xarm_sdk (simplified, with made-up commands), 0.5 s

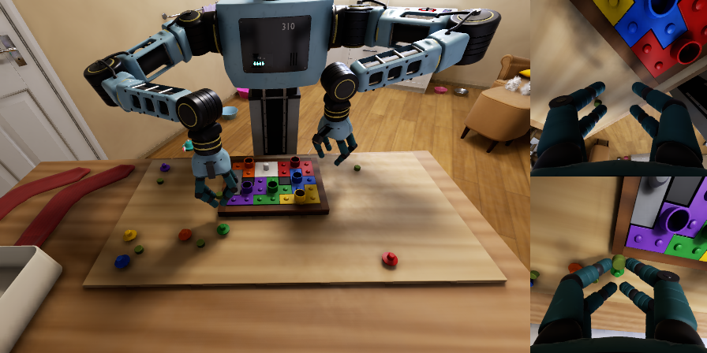R 481 -152 92, 14 2 -99, -19 98 -1, 14, tips 19 -15 131, 19 16 131, -19 9 129, -19 -10 128. L 322 158 93, -11 11 -99, -70 -72 0, 35, tips 19 25 131, 19 -26 132, -19 -25 131, -19 25 131. Base. Camera 881 -23 522, -74 -3 -67, 0 100 -4
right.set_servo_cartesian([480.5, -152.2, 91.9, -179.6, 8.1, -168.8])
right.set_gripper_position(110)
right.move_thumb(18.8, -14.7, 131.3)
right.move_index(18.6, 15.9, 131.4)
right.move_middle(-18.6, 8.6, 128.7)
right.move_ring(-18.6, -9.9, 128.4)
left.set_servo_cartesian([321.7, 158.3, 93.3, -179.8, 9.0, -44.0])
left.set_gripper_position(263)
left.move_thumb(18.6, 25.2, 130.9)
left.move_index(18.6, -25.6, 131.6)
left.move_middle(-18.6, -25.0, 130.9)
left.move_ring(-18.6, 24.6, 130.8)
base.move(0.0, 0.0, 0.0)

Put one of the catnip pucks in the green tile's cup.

right.set_servo_cartesian([425.3, -24.2, 92.1, -180.1, 8.0, -150.6])
right.set_gripper_position(2)
right.move_thumb(18.8, -9.2, 129.4)
right.move_index(18.6, 7.2, 128.6)
right.move_middle(-18.6, 8.3, 128.5)
right.move_ring(-18.6, -9.6, 128.3)
left.set_servo_cartesian([291.4, 259.5, 71.8, -180.0, 13.3, -43.5])
left.set_gripper_position(261)
left.move_thumb(18.6, 25.5, 130.9)
left.move_index(18.6, -26.1, 131.5)
left.move_middle(-18.6, -24.2, 130.5)
left.move_ring(-18.6, 23.9, 131.0)
